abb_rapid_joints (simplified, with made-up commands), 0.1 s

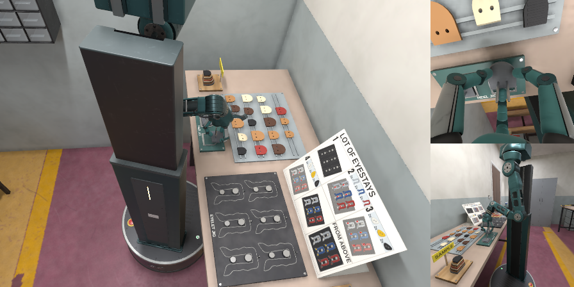R joints 91 -20 132 37 -94 119, 143 -200 45, 0 0 -100, -93 37 0, 43, tips 0 -29 152, 26 15 152, -26 15 152. Torso joints 776. Base. Camera -618 -240 979, 60 4 -80, 19 -98 10
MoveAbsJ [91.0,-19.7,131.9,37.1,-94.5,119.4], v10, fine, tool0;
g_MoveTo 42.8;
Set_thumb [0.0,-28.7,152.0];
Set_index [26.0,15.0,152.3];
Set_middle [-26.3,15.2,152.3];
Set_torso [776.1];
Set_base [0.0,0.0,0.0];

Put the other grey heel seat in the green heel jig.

MoveAbsJ [92.0,-24.2,133.3,37.2,-92.8,116.9], v200, fine, tool0;
g_MoveTo 28.1;
Set_thumb [0.0,-19.9,149.1];
Set_index [14.9,8.5,148.2];
Set_middle [-15.3,8.8,148.3];
